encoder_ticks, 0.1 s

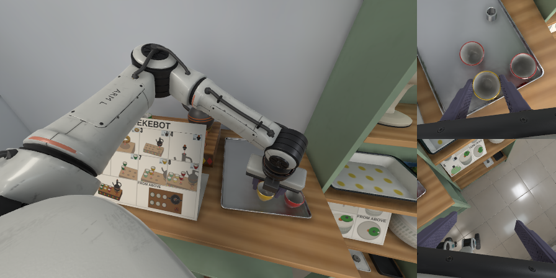R joints 144 68 -104 119 -68 106 -114, 366 -321 316, 25 -7 -97, -26 -97 0, 128. L joints 108 26 -116 110 78 -70 100, 490 110 67, 34 8 -94, 23 -97 0, 57. Torso joints 393. Base. Head 40 37. Camera 137 56 497, 61 52 -60, 65 -76 0
3688,2820,867,3400,1270,3256,750,128,3278,2339,726,3297,2935,1252,3182,57,393,0,0,2048,2506,2465

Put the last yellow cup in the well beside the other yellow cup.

3689,2819,868,3399,1271,3257,751,128,3327,2387,746,3316,2983,1227,3129,47,393,0,0,2048,2505,2465
